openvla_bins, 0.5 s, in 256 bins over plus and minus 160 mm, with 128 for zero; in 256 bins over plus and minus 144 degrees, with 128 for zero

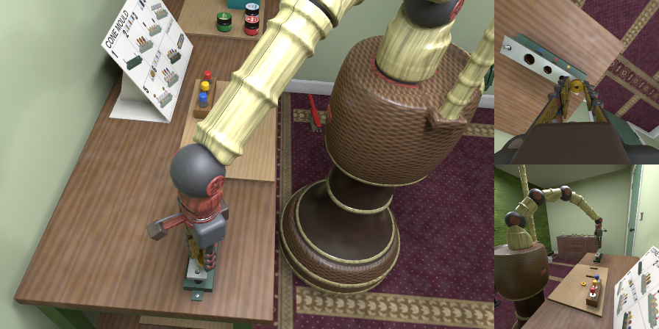R -87 188 771, -5 65 76, 52 67 -53, 28. Base. Camera 835, 5 -64 -77

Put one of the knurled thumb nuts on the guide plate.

115 140 129 128 128 128 36 128 128 128
